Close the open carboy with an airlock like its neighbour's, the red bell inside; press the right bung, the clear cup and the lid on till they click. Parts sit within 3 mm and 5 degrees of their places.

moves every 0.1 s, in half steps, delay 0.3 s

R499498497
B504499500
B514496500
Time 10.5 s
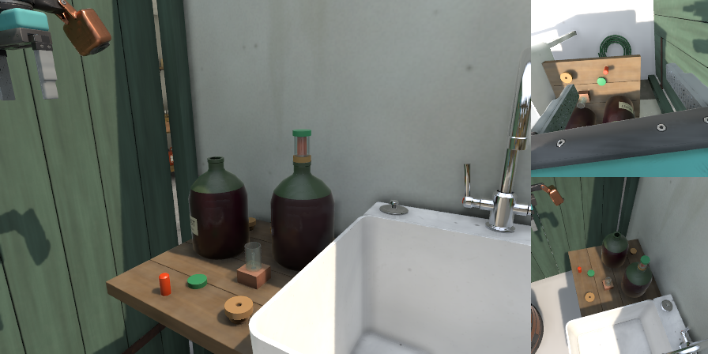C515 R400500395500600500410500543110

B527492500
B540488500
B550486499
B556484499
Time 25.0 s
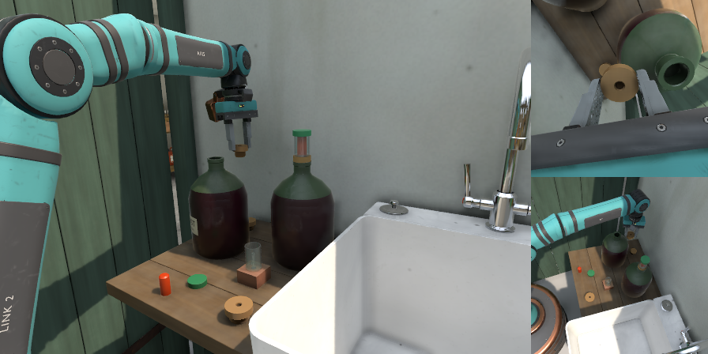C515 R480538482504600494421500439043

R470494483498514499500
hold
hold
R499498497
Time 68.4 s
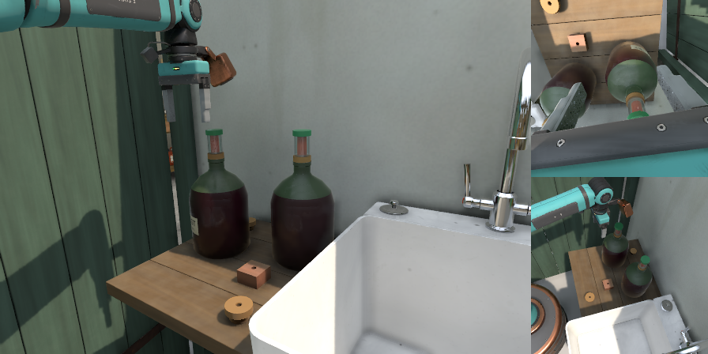C515 R455516447500600500410500544090

done
